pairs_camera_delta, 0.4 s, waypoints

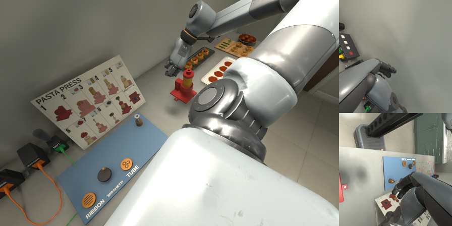R 9 -207 630, -44 8 89, -26 94 -21, 42, tips 17 18 123, 26 76 125, 6 76 125, -13 40 67. L -509 161 114, 7 -84 54, 93 -14 -34, 96, tips 17 13 122, 29 -106 123, 6 -107 125, -18 -107 121. Base. Head -56 55. Camera 681, 0 -57 -82

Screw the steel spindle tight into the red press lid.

R: position x=-118 y=+116 z=+0 rotation rx=-9.2 ry=+7.4 rz=-5.5 grip=+1 thumb thumb_x=+0 thumb_y=+0 thumb_z=+0 index index_x=+0 index_y=+0 index_z=+0 middle middle_x=+0 middle_y=+0 middle_z=+0 ring ring_x=+0 ring_y=+0 ring_z=+0 | L: position x=-1 y=+0 z=+0 | base forward=+0 left=+0 turn_left=+0.0 | head pan=+0.1 tilt=-0.1
